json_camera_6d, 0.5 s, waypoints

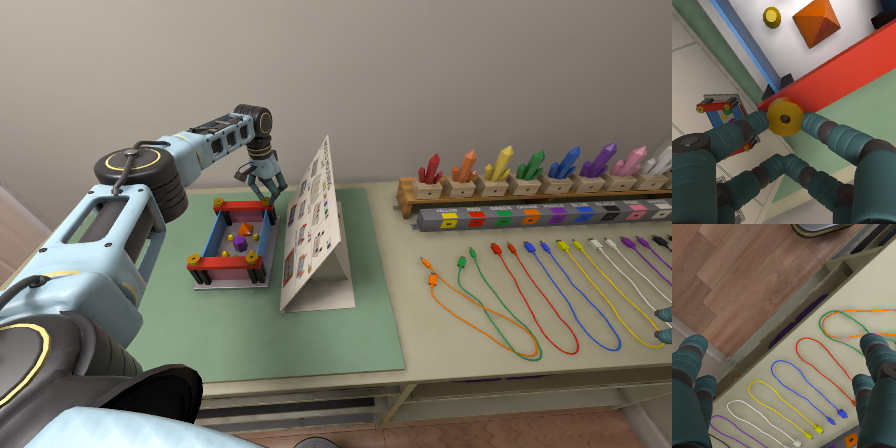R 473 157 304, 0 71 71, -76 -46 46, 112, tips 19 -66 131, 19 66 131, -19 66 131, -19 -66 131. L -190 -83 767, 1 70 71, -85 -37 37, 20, tips 18 19 129, 19 -18 130, -19 -4 125, -19 5 126. Base. Head 27 45. Camera 601, 0 -70 -71
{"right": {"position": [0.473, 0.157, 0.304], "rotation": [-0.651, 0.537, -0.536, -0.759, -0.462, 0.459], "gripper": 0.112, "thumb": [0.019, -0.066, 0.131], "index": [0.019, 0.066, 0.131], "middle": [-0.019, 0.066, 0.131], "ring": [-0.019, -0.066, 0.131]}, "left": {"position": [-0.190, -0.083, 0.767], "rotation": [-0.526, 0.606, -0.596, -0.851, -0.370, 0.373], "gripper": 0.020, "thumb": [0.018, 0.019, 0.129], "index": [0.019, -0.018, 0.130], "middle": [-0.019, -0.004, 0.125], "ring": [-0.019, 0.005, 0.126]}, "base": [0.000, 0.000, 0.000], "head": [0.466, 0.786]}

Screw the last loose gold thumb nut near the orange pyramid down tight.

{"right": {"position": [0.473, 0.158, 0.304], "rotation": [-0.651, 0.538, -0.535, -0.759, -0.462, 0.459], "gripper": 0.112, "thumb": [0.019, -0.066, 0.131], "index": [0.019, 0.066, 0.131], "middle": [-0.019, 0.066, 0.131], "ring": [-0.019, -0.066, 0.131]}, "left": {"position": [-0.187, -0.077, 0.760], "rotation": [-0.825, 0.400, -0.400, -0.566, -0.587, 0.579], "gripper": 0.006, "thumb": [0.018, -0.010, 0.114], "index": [0.019, 0.025, 0.100], "middle": [-0.019, 0.023, 0.104], "ring": [-0.019, -0.024, 0.104]}, "base": [0.000, 0.000, 0.000], "head": [0.466, 0.786]}
